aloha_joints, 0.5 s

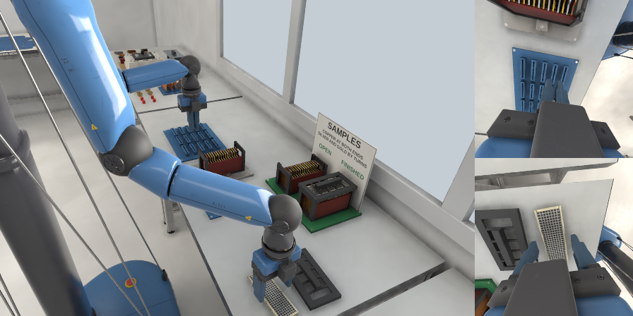R joints 36 8 71 0 -79 47, 395 -447 834, 0 0 -100, -99 -11 0, 66. L joints 0 -2 99 0 -97 -90, 426 214 924, 0 -1 -100, -100 -1 0, 9. Torso joints 845. Base. Camera 122 -825 1478, 36 76 -54, 91 -41 2
[0.002, -0.031, 1.725, 0.008, -1.691, -1.563, 0.10, 0.634, 0.138, 1.240, 0.001, -1.377, 0.821, 0.70, 0.845, 0.000, 0.000, 0.000]

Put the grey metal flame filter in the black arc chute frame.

[0.291, 0.007, 1.704, 0.001, -1.708, -1.853, 0.10, 0.634, 0.137, 1.241, 0.001, -1.377, 0.821, 0.70, 0.845, 0.000, 0.000, 0.000]
